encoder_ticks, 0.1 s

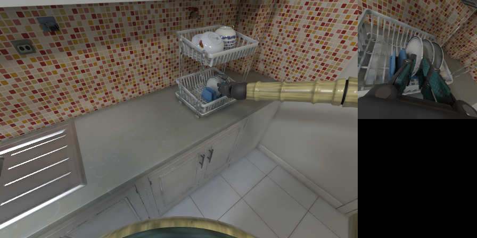R joints 112 52 54 106 -158 -39 -99, 936 -279 1038, 91 9 -41, 19 -96 20, 17. Torso joints 640. Base. Camera 134 -2 1495, 74 -1 -67, -2 -100 0
3327,2634,2661,3249,256,1605,920,17,640,0,0,2048

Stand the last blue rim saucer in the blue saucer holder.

3356,2669,2657,3305,270,1580,902,21,639,0,0,2048
